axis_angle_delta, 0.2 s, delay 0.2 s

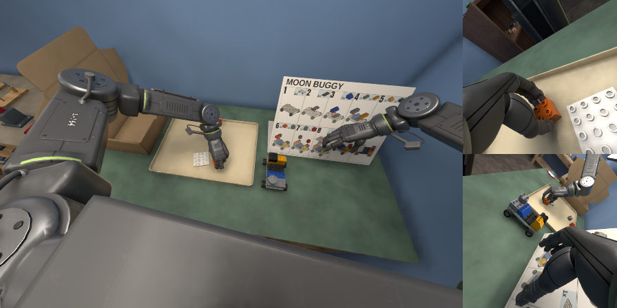R 489 -282 129, 0 0 -100, -11 99 0, 80, tips 13 -7 104, 18 85 106, 3 85 106, -11 86 102, -23 83 88. L 395 140 23, 0 0 -100, 81 59 0, 26, tips 13 -19 104, 20 -57 105, 5 -57 105, -8 -34 52, -17 -33 47. Camera 120 15 581, 50 12 -86, 23 -97 0

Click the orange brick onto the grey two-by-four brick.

right position: 0.0 0.0 0.0; gripper: 8.0; thumb: 0.0 0.0 0.0; index: 0.0 0.1 0.0; middle: 0.0 0.0 0.0; ring: 0.0 0.0 0.0; little: 0.0 0.2 -0.1
left position: -0.1 -1.2 2.0; rotation: 0.03 0.08 -1.00 0.5; gripper: 1.1; thumb: 0.3 -2.6 -0.9; index: -0.2 1.4 -0.4; middle: -0.1 1.4 -0.5; ring: 0.0 0.0 -0.2; little: 0.0 -0.1 -0.2
